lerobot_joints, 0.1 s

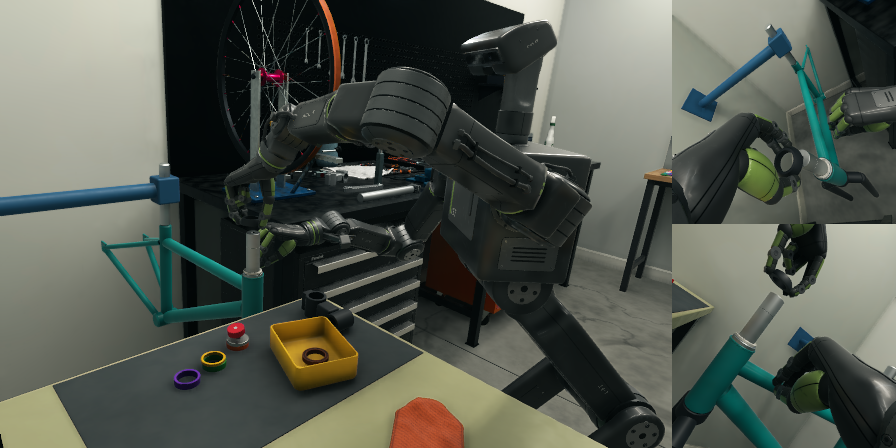R joints 14 31 -28 117 -164 29 -160, 526 -94 17, 62 36 -69, 61 33 72, 0, tips 14 41 124, 21 51 126, 4 50 125, -12 51 122, -28 53 109. L joints 119 25 -111 97 91 -48 41, 527 8 152, 2 -1 -100, -82 57 -2, 36, tips 15 -21 124, 24 -73 126, 5 -73 125, -10 -43 55, -22 -42 51. Torso joints 348. Base. Camera 414 896 414, -6 -96 -28, -100 4 6
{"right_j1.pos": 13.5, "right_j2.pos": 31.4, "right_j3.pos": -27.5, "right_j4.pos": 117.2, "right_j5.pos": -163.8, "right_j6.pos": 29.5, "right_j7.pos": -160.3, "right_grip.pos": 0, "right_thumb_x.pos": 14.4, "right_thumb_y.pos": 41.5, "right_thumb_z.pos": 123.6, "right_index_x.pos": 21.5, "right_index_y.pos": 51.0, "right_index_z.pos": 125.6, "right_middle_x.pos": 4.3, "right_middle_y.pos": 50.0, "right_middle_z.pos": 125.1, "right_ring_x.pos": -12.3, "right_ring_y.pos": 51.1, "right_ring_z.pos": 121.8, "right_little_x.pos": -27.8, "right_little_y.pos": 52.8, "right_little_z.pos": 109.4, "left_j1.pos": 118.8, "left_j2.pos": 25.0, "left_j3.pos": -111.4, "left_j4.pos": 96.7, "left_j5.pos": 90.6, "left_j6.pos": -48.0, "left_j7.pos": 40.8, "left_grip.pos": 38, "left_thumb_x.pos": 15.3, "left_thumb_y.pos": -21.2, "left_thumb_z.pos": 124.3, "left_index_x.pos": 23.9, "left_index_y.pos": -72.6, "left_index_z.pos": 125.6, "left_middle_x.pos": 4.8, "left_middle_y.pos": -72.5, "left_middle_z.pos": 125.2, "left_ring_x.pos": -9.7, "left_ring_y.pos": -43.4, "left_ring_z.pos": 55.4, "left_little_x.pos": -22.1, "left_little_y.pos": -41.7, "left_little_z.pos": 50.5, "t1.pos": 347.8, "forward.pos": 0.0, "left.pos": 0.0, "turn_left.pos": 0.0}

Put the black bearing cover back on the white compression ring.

{"right_j1.pos": 13.6, "right_j2.pos": 31.4, "right_j3.pos": -27.5, "right_j4.pos": 117.2, "right_j5.pos": -163.7, "right_j6.pos": 29.4, "right_j7.pos": -160.3, "right_grip.pos": 0, "right_thumb_x.pos": 14.6, "right_thumb_y.pos": 43.6, "right_thumb_z.pos": 123.0, "right_index_x.pos": 20.7, "right_index_y.pos": 48.1, "right_index_z.pos": 124.6, "right_middle_x.pos": 4.4, "right_middle_y.pos": 49.4, "right_middle_z.pos": 124.7, "right_ring_x.pos": -12.3, "right_ring_y.pos": 51.2, "right_ring_z.pos": 121.8, "right_little_x.pos": -27.6, "right_little_y.pos": 53.5, "right_little_z.pos": 109.4, "left_j1.pos": 117.6, "left_j2.pos": 22.9, "left_j3.pos": -111.8, "left_j4.pos": 96.7, "left_j5.pos": 88.0, "left_j6.pos": -47.0, "left_j7.pos": 44.1, "left_grip.pos": 23, "left_thumb_x.pos": 18.7, "left_thumb_y.pos": -62.0, "left_thumb_z.pos": 107.4, "left_index_x.pos": 20.9, "left_index_y.pos": -49.8, "left_index_z.pos": 119.2, "left_middle_x.pos": 5.0, "left_middle_y.pos": -51.2, "left_middle_z.pos": 117.2, "left_ring_x.pos": -9.8, "left_ring_y.pos": -43.6, "left_ring_z.pos": 55.2, "left_little_x.pos": -21.6, "left_little_y.pos": -41.3, "left_little_z.pos": 50.8, "t1.pos": 347.8, "forward.pos": -0.2, "left.pos": -0.1, "turn_left.pos": 0.0}
